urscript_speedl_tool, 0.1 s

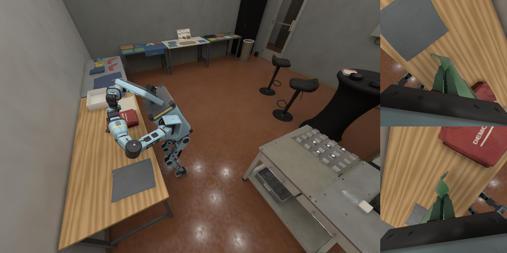R -699 855 942, -18 98 -8, 40 15 90, 5. L -596 855 713, -19 98 -9, -89 -13 44, 5. Base. Camera 1187, 0 72 69, 100 0 0

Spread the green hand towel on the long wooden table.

speedl(in_tool([0.000, 0.000, 0.000, 0.00, 0.00, 0.00]), a=5) # right
rq_move(255) # right
speedl(in_tool([0.000, 0.000, 0.000, 0.00, 0.00, 0.00]), a=5) # left
rq_move(255) # left
set_base([0.104, -0.036, 0.20])
